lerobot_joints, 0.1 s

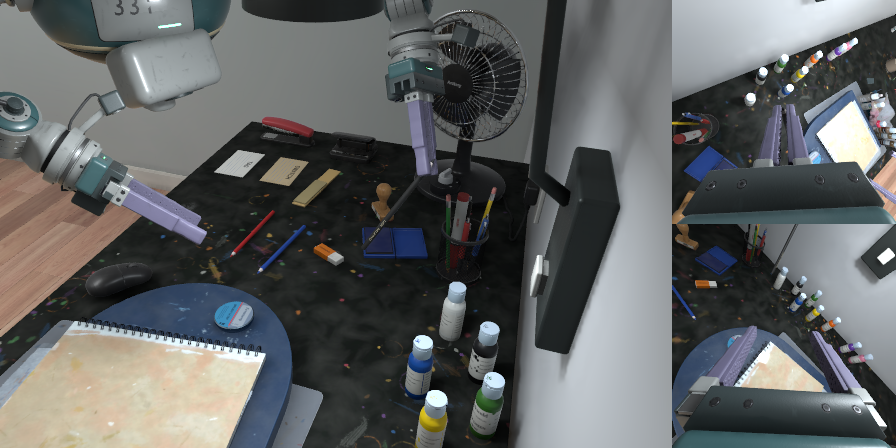R joints 96 44 -130 122 9 -10 -135, 325 -6 254, 29 75 -60, 93 -8 35, 80. L joints 64 90 -73 126 67 -51 -108, 367 306 295, 57 -11 -82, 37 -85 37, 6. Torso joints 643. Camera 918 -72 642, -76 34 -56, 40 92 1
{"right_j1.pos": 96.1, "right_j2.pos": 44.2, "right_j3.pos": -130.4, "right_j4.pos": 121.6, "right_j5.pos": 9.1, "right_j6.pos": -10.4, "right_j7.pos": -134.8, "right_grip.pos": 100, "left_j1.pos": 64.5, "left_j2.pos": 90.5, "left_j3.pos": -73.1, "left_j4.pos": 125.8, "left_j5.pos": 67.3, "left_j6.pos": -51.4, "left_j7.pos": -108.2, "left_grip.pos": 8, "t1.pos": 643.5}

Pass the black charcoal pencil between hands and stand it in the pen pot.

{"right_j1.pos": 96.1, "right_j2.pos": 44.2, "right_j3.pos": -130.4, "right_j4.pos": 121.6, "right_j5.pos": 9.1, "right_j6.pos": -10.5, "right_j7.pos": -134.8, "right_grip.pos": 100, "left_j1.pos": 64.9, "left_j2.pos": 97.3, "left_j3.pos": -71.3, "left_j4.pos": 125.8, "left_j5.pos": 68.2, "left_j6.pos": -50.2, "left_j7.pos": -119.2, "left_grip.pos": 1, "t1.pos": 643.5}
